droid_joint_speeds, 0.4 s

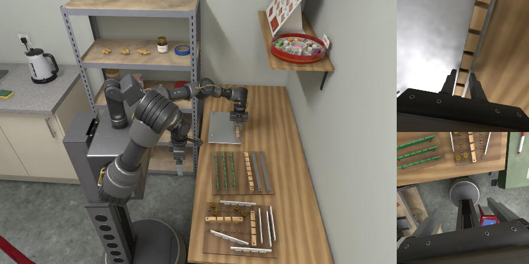R joints 154 2 -115 134 -29 32 -134, 289 -40 331, 0 0 -100, 0 -100 0, 110. L joints 87 33 -130 35 -61 31 6, 620 532 37, 0 0 -100, 100 -9 0, 30. Torso joints 742. Base. Camera 370 -909 1268, 0 75 -66, 100 0 -1

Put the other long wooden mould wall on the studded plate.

[0.00, 0.00, 0.00, 0.00, 0.00, 0.00, 0.00, 0.00, 0.25, 0.10, 0.11, 0.32, -0.22, -0.17, 0.05, 0.72, 0.000, 0.000, 0.000, 0.000]
